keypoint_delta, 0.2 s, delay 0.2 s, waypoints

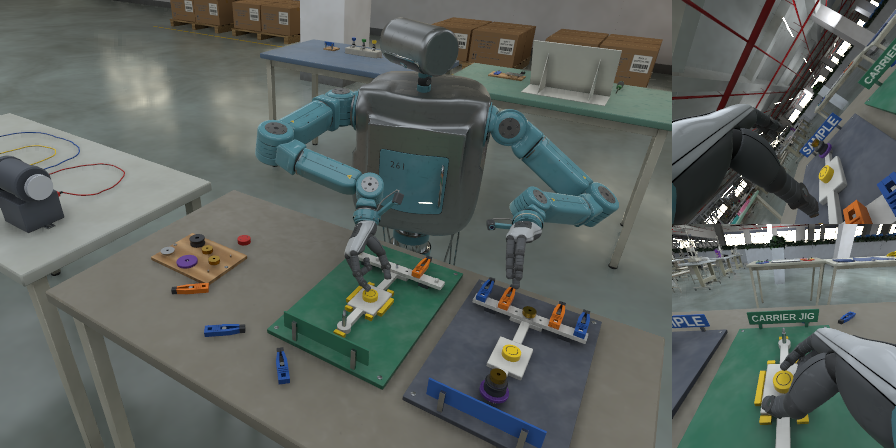R 105 683 908, 45 74 -49, -78 7 -62, 29, tips 15 16 124, 15 77 125, 7 43 70. L 383 617 832, -13 71 -69, 39 68 62, 96, tips 15 12 123, 21 -106 124, 4 -106 125. Base. Camera 748, 1 51 86, 100 -2 0

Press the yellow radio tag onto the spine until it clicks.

R506512504507498507501502501t500499500i500500500m499500504 L500501500i500500500m500500500 B500500500
